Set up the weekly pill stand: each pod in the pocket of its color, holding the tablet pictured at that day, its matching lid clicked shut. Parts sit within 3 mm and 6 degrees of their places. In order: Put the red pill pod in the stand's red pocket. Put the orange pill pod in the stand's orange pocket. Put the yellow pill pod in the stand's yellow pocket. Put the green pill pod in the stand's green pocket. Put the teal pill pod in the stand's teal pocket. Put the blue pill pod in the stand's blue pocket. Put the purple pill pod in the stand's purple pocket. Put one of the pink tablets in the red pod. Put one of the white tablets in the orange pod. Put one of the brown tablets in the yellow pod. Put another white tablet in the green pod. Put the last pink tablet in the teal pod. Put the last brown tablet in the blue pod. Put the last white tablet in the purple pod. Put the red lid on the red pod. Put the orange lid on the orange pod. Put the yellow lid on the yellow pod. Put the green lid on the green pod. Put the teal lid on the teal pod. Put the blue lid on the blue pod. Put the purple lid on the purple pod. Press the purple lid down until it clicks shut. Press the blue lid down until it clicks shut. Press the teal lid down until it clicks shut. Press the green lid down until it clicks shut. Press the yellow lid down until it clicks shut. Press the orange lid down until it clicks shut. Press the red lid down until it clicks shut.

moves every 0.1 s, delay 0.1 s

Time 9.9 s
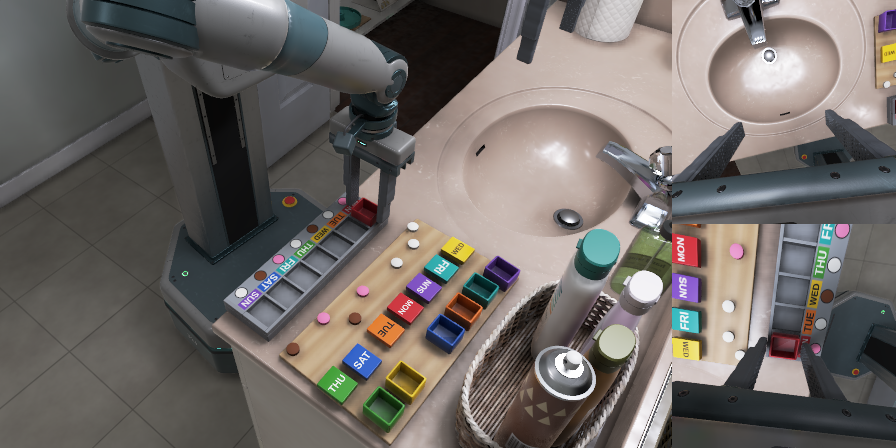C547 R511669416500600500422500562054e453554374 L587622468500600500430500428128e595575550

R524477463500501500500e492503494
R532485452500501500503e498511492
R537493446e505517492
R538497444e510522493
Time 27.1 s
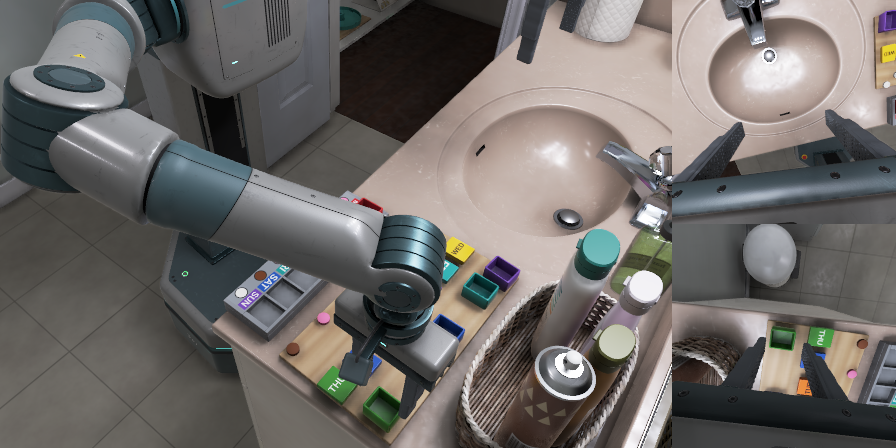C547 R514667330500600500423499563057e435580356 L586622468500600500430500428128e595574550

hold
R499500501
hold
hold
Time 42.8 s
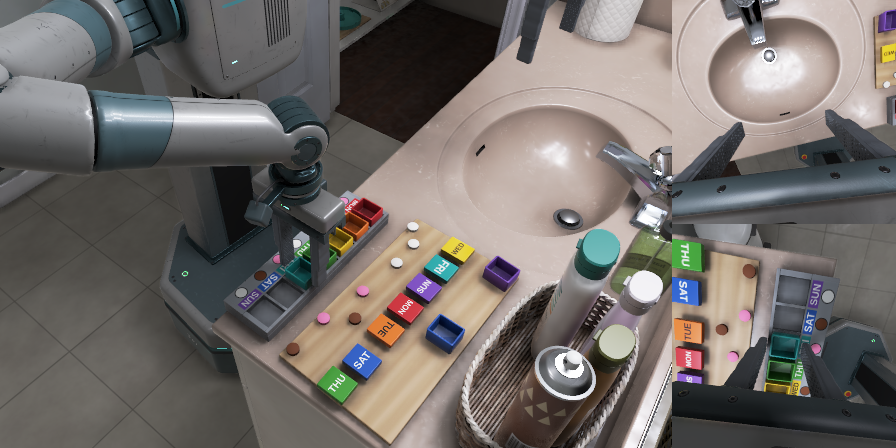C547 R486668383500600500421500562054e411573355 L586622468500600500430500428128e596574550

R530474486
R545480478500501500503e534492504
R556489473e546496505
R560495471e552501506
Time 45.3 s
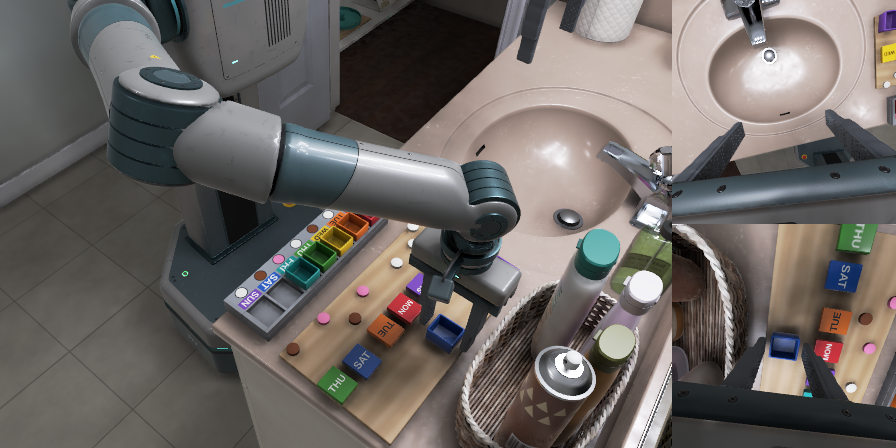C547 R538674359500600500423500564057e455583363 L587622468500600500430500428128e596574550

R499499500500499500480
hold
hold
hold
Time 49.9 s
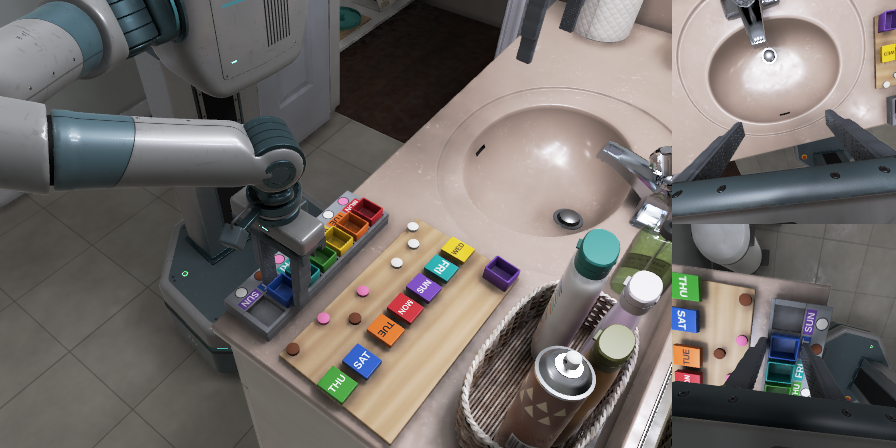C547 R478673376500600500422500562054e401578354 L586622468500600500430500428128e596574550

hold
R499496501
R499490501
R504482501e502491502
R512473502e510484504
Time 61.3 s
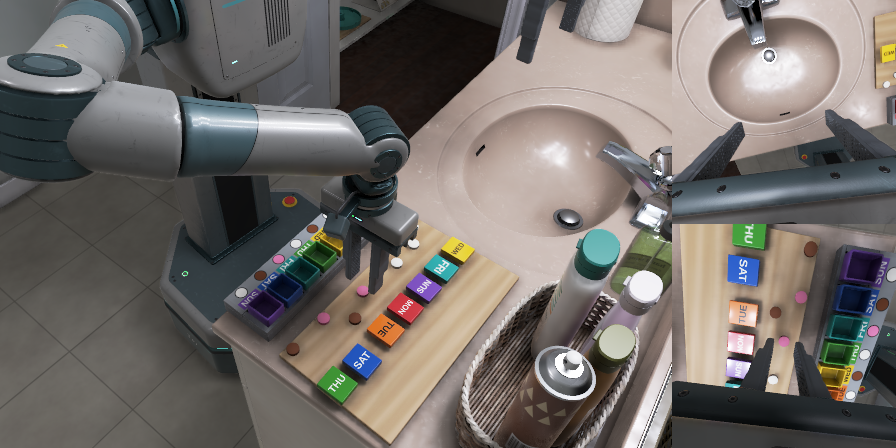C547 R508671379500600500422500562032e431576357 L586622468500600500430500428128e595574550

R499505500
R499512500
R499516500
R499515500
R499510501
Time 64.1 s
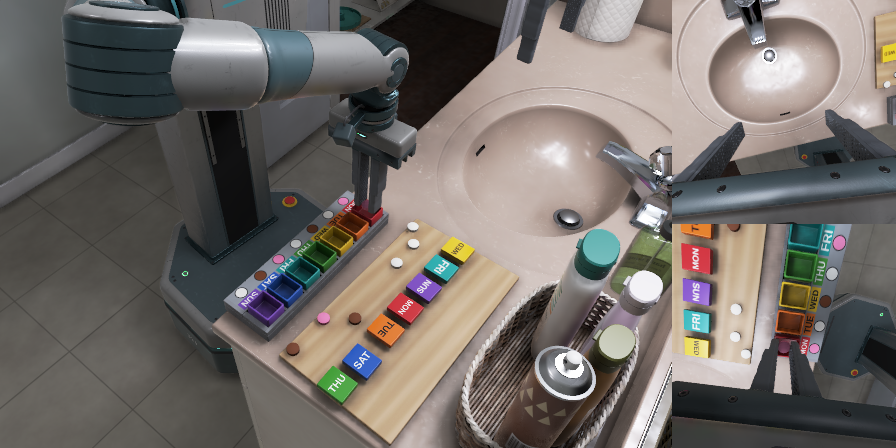C547 R511667417500600499421500562018e451569366 L587622468500600500430500428128e596574550

hold
hold
hold
hold
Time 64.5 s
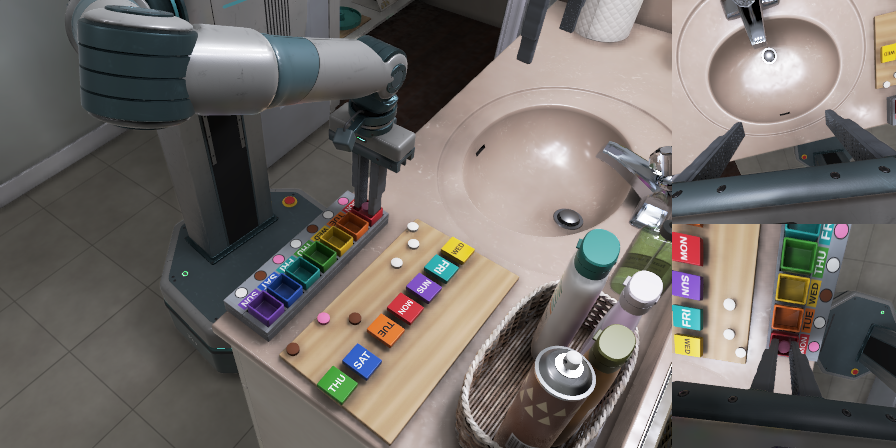C547 R511670417500600500421500562018e452569366 L586622468500600500430500428128e596574550

hold
R499500499
hold
R498500499
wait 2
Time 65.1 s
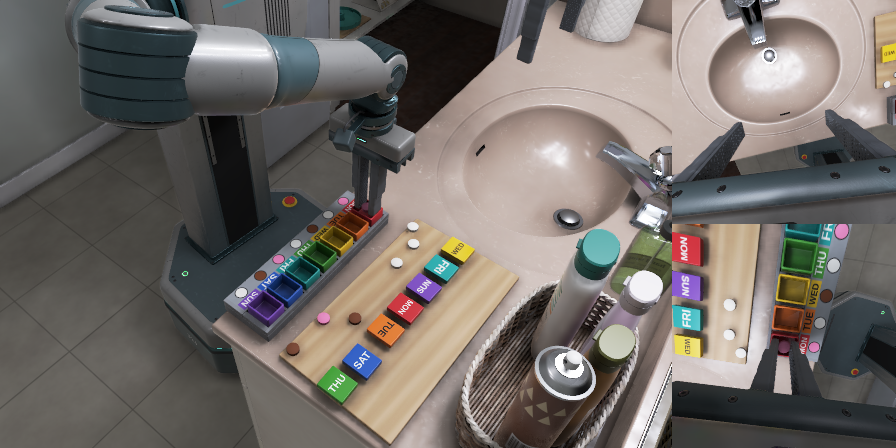C547 R511670417500600500421500562018e452569366 L587622468500600500430500428128e596574550

hold
R499499500500500500536
hold
hold
hold
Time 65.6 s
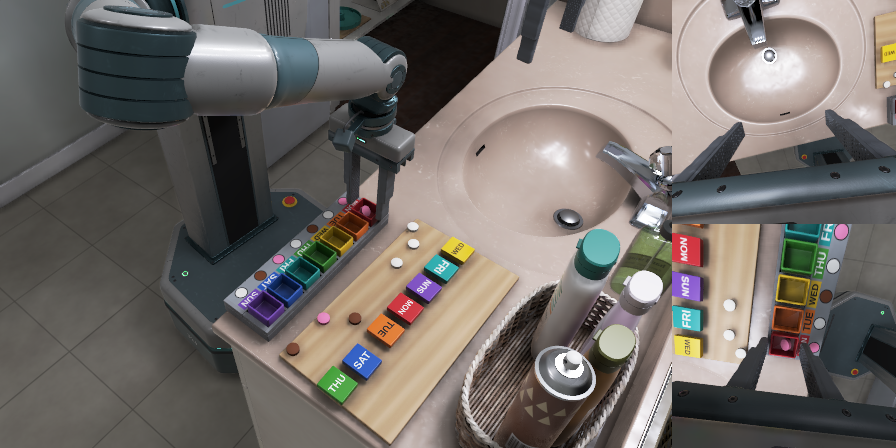C547 R511670417500600500421500562054e452569366 L587622468500600500430500428128e596574550

hold
R499496500
R499493500
hold
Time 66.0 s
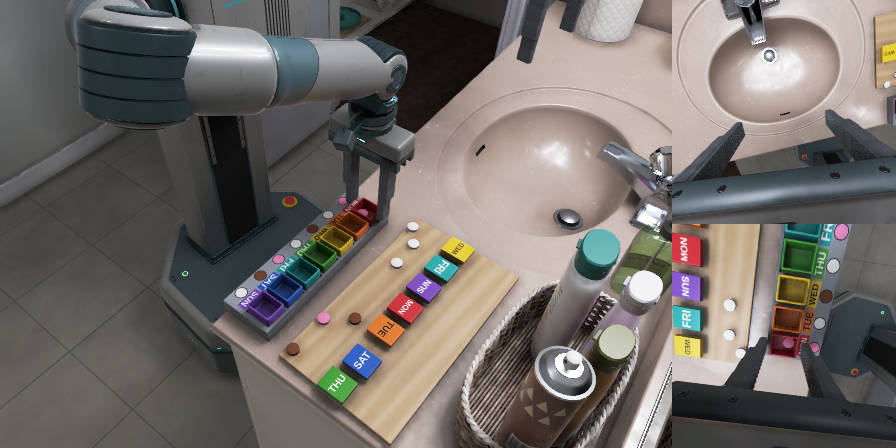C547 R511669417500600500421500562054e451568366 L587622468500600500430500428128e596574550

hold
hold
hold
R499499500500500500460
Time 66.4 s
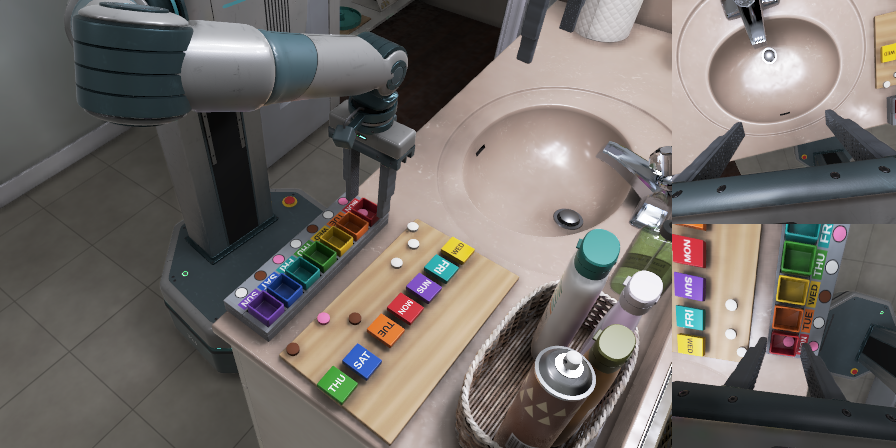C547 R511668417500600500421500562054e451568366 L587622468500600500430500428128e596574550

R499499500500500500460
R499499501500500500461
hold
hold
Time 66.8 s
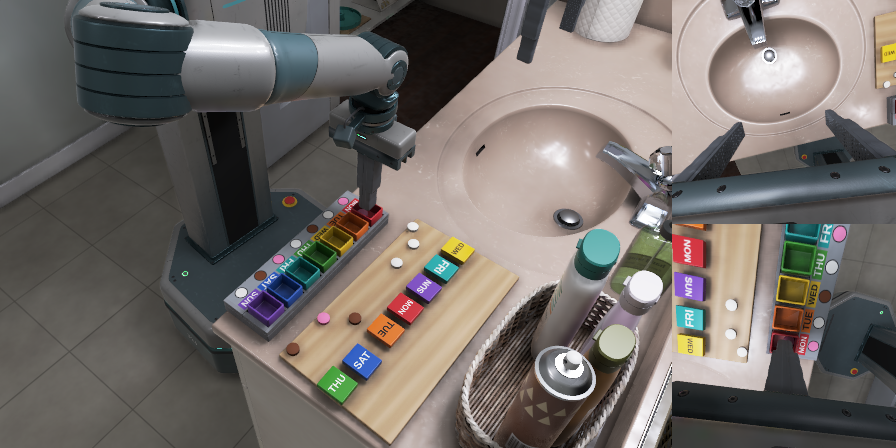C547 R511668417500600500421500562000e451568366 L587622468500600500430500428128e596574550

hold
R498502500
R497507500
R496512501
R496514501
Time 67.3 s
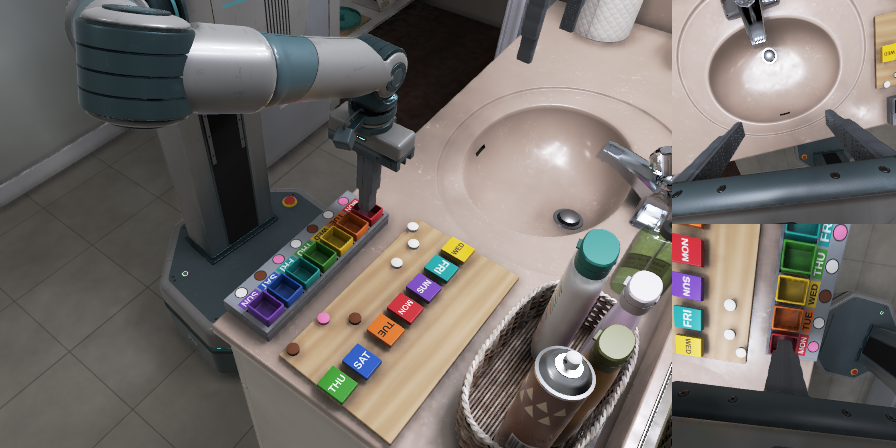C547 R510670417500600500421500562000e452569366 L587622468500600500430500428128e596574550

R497511501
R498507501
R500504500
R503502498
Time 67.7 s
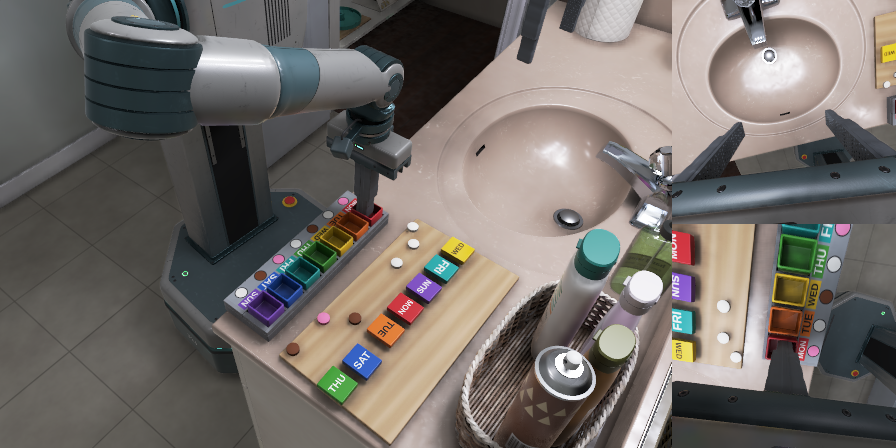C547 R510673417500600500421500562000e452571365 L587622468500600500430500428128e596574550

R505501497
R505501497
R504498498
R502491499
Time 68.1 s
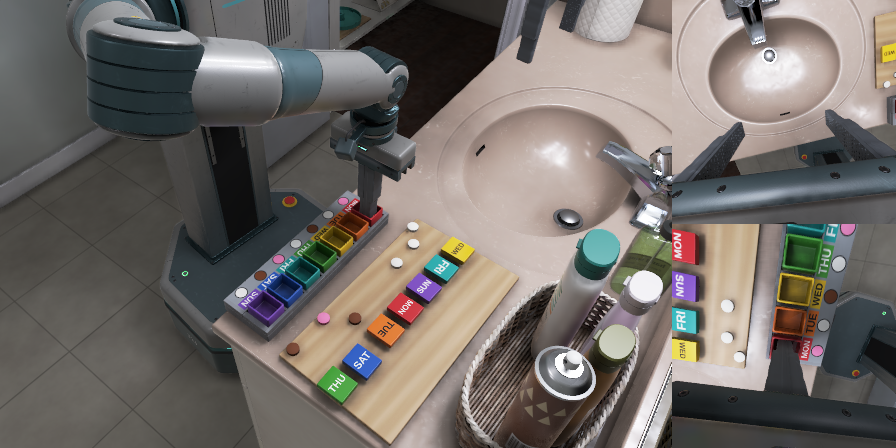C547 R512673416500600500421500562000e453572365 L587622468500600500430500428128e596575550

R500485500
R499483500
R498487500500500500540e497491502
R499492500500500500540
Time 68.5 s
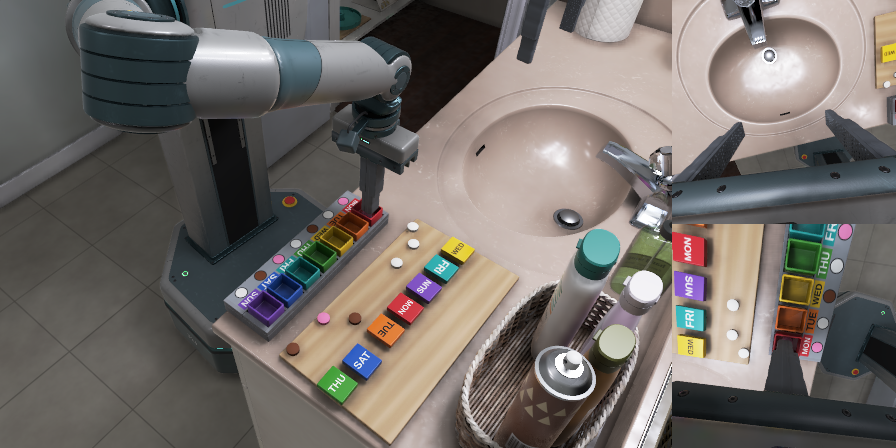C547 R512669416500600500421500562012e452569366 L586622468500600500430500428128e596574550

R499496500500500500540
R499499501500500500514
hold
hold
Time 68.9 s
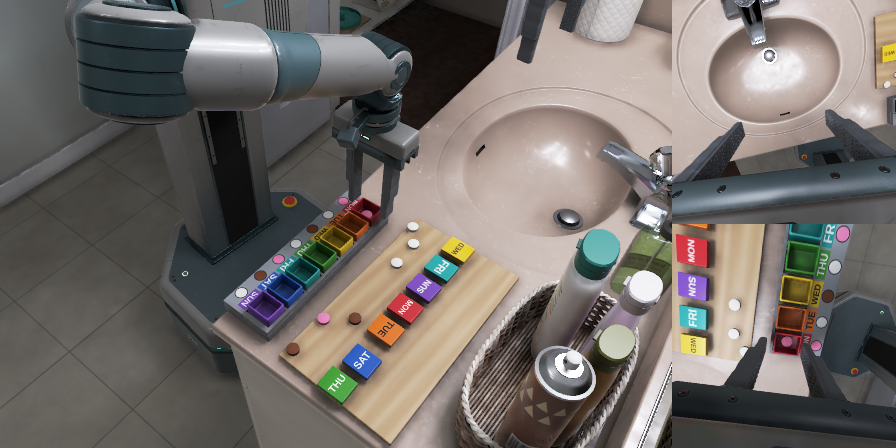C547 R512668417500600500421500562054e452568366 L587622468500600500430500428128e596574550

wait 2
R499494500
R500489498
R505486487
R510489474
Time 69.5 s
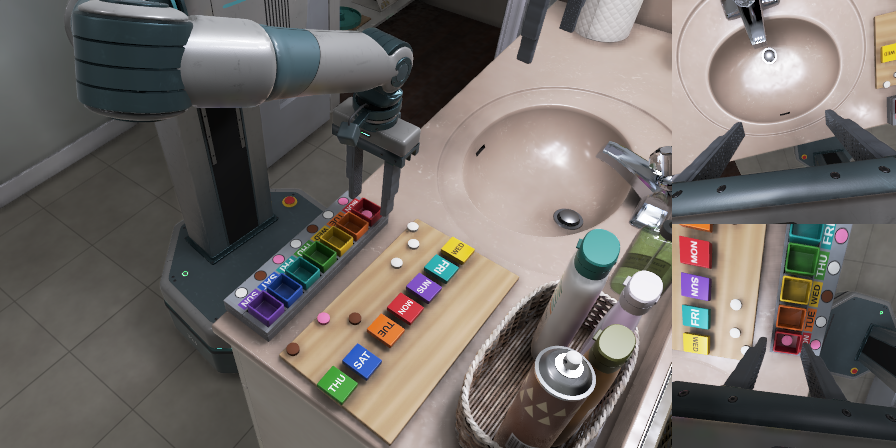C547 R513665415500600500421500562054e451567366 L587622468500600500430500428128e596574550

R517494458
R520499448500501500478
R520508449e497515493
R516515458
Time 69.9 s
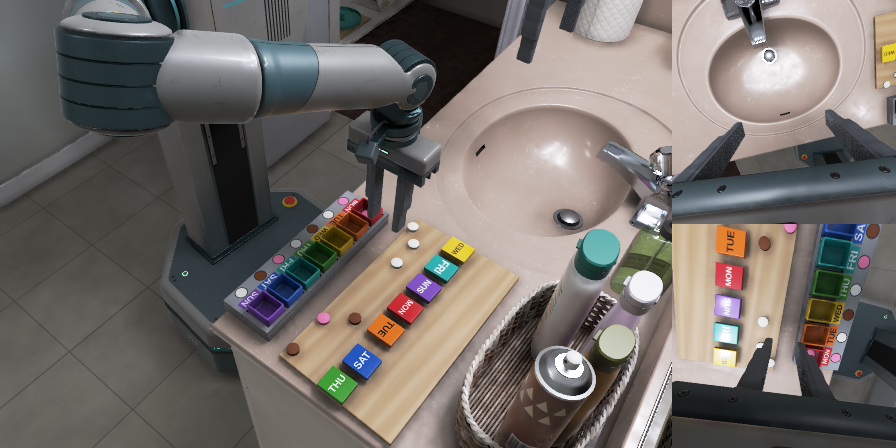C547 R520665397499600501422499562032e447571363 L587622468500600500430500428128e596574550

R510518475499500499500
R504516489
R500510498
R499504500
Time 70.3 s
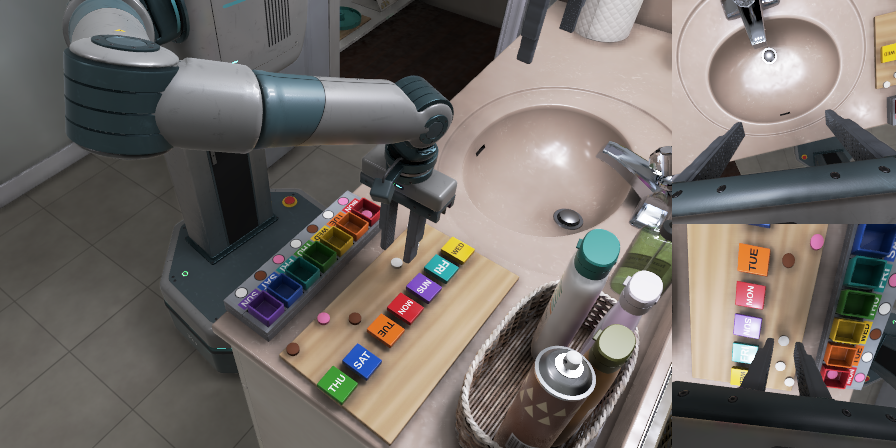C547 R522670393500600500422500562032e448575362 L587622468500600500430500428128e596574550

hold
hold
R499505501
R500512501
R499516501
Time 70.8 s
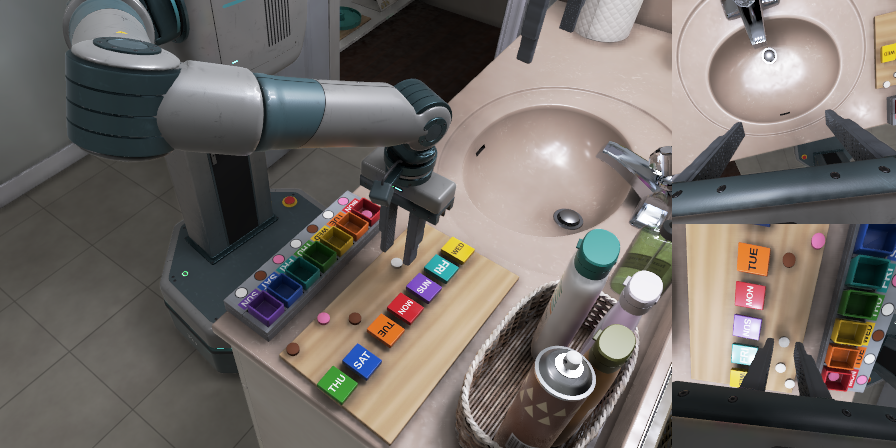C547 R522672393500600500422500562032e448576362 L587622468500600500430500428128e596574550

R500515500
R499510500
R499506500
hold
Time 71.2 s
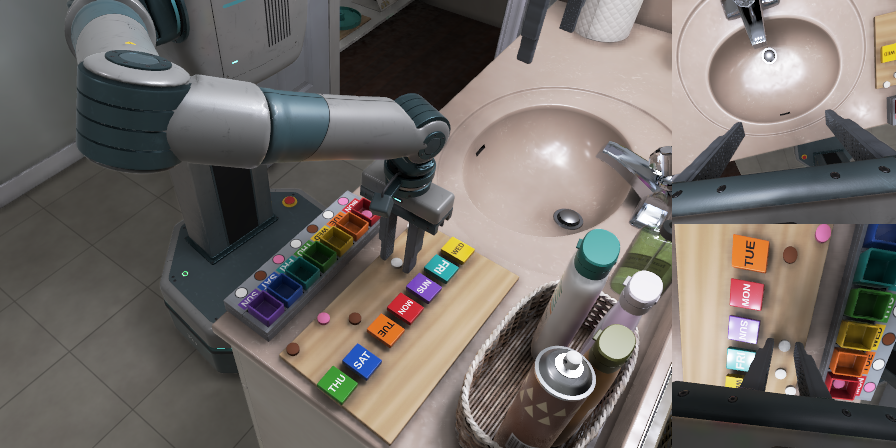C547 R523677393500600500422500562032e449579362 L587622468500600500430500428128e596574550

hold
hold
R499499500500500500483
hold
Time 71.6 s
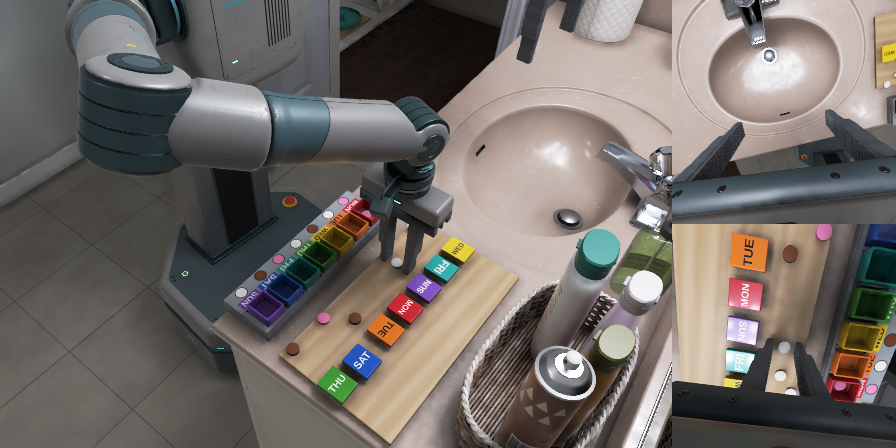C547 R523677393500600500422500562027e450579362 L587622468500600500430500428128e595574550

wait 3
R499499500500500500497
hold
hold
R499493501
R498485501
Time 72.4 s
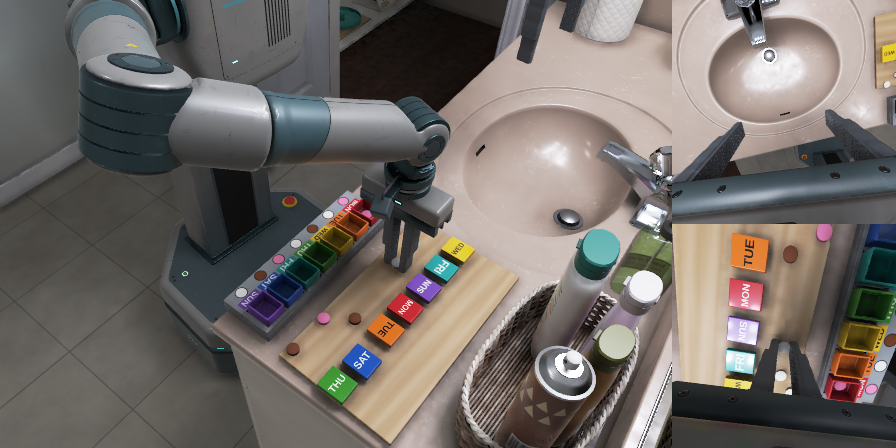C547 R523677393500600500422500562018e450579362 L587622468500600500430500428128e596574550

R494472505
R487463511e489477503
R474466523e483475502
R461478534e482479501
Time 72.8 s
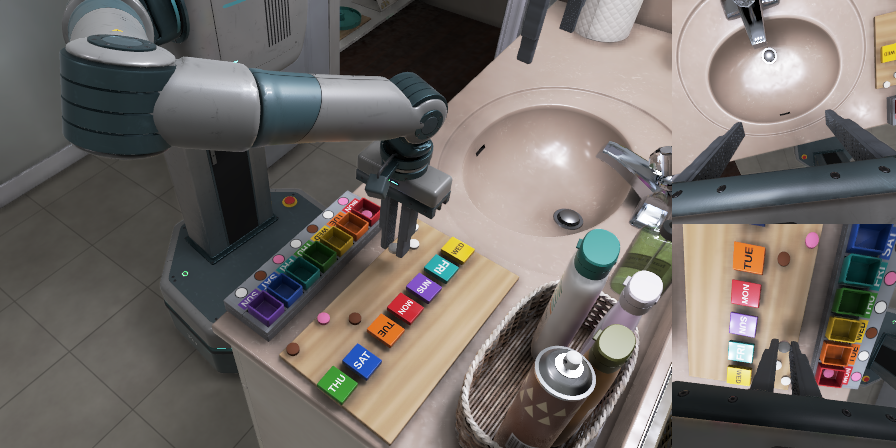C547 R519666396500600500422500562018e445571362 L587622468500600500430500428128e596574550

R456495538e485489499
R461507534e491497498
R474515522e498504498
R487516511
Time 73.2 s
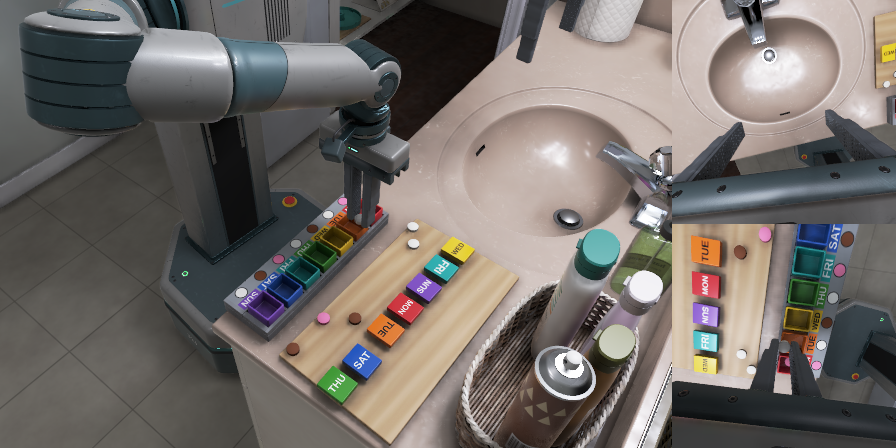C547 R506667408500600499422501562018e441568362 L586622468500600500430500428128e596574550

R496511503
R499505501
hold
hold
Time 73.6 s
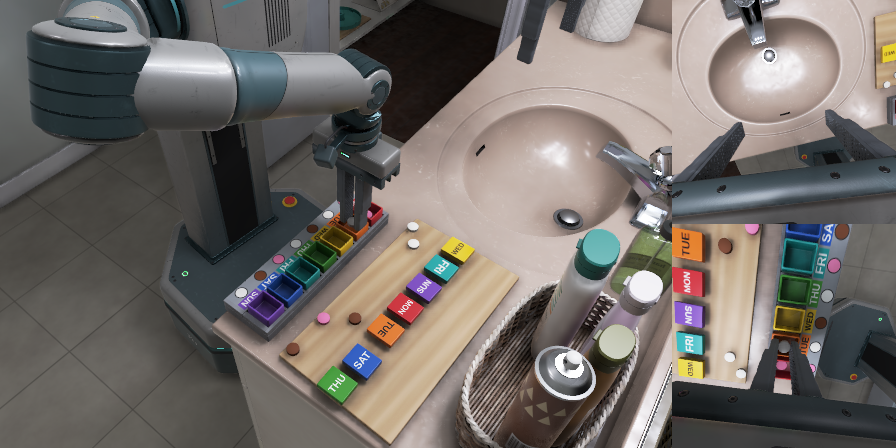C547 R505670409500600500422500562018e442570362 L587622468500600500430500428128e596574550

hold
R499499500500499500536
hold
hold
